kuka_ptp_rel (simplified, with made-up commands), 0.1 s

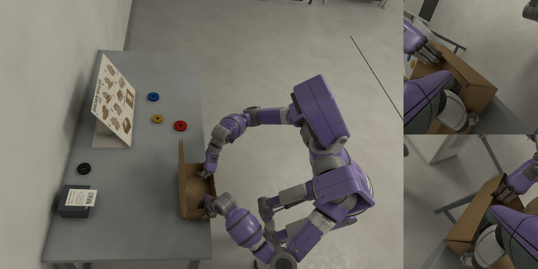R joints 69 35 -43 109 56 -81 -51, 512 -105 822, 38 -23 -90, -2 97 -25, 20, tips 17 31 124, 19 66 124, 4 65 125, -12 61 121. L joints 72 38 -47 106 59 -78 -56, 523 124 812, 40 24 -89, 8 95 29, 3, tips 16 -39 123, 20 -59 125, 4 -56 124, -12 -51 121. Torso joints 374. Base. Camera 684 690 2054, -11 -63 -77, -99 4 11

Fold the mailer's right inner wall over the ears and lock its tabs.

R: GRIP(4.7)
R: SET_thumb({thumb_x -0.2, thumb_y 1.1, thumb_z -0.5})
R: SET_index({index_x 0.2, index_y -1.0, index_z -0.1})
R: SET_middle({middle_x 0.6, middle_y -1.3, middle_z -0.2})
R: SET_ring({ring_x 0.0, ring_y -1.3, ring_z -0.5})
L: GRIP(0.0)
